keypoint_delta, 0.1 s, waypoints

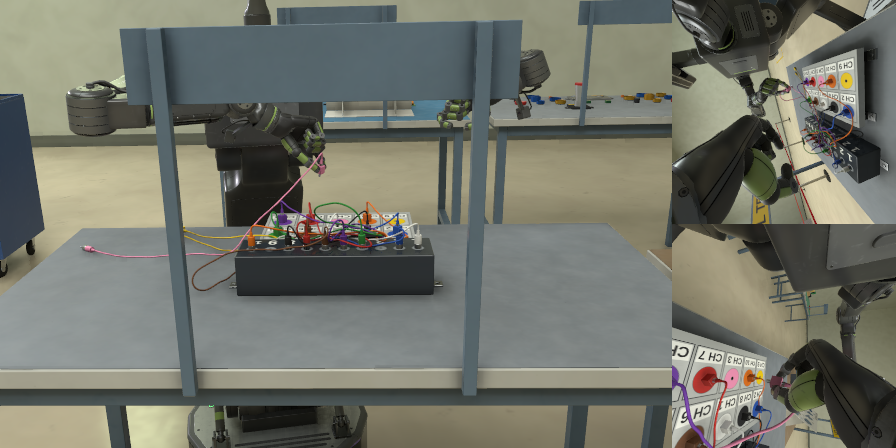R -45 347 1502, 59 75 -30, 55 -10 83, 2, tips 18 34 124, 19 58 126, 7 45 63, -10 43 56, -22 42 51. L 243 259 1417, -42 49 -76, 87 0 -49, 13, tips 18 -27 106, 17 -67 108, 6 -43 74, -10 -40 66, -22 -39 59. Base. Camera 530, -1 31 95, 100 2 0

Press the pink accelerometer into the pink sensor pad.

R526557508527473491519477486t503523491i501477490m500500501r500500501l500500500 L501501499494499503502499499t500500500i500499500m500500499r500500499l500500500 B500500500
